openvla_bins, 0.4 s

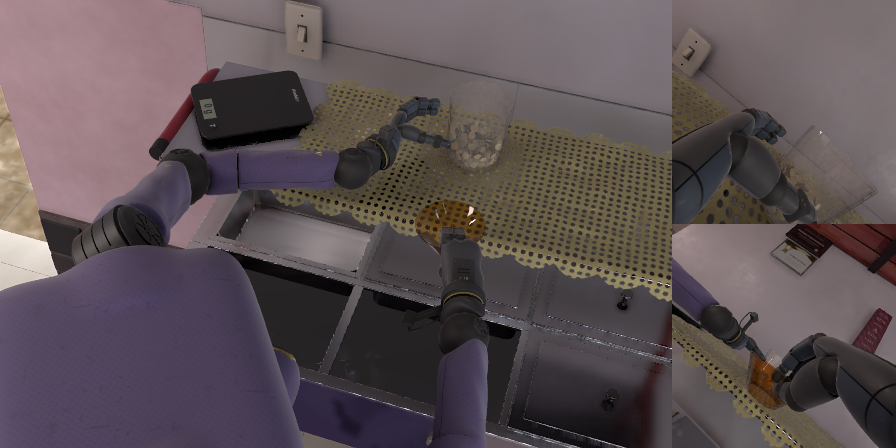R 182 44 1467, 6 -11 99, 7 -99 -12, 0, tips 17 36 104, 26 49 106, 7 49 106. L 187 -181 1674, 98 -2 19, 14 72 -67, 83, tips 17 11 104, 26 -92 107, 7 -92 107. Camera 2379, 2 -69 -73

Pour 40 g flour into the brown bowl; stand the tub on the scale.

128 128 128 128 128 128 2 128 128 128 128 128 128 128 128 128 128 128 128 128 128 128 255 128 141 120 128 114 119 128 116 120
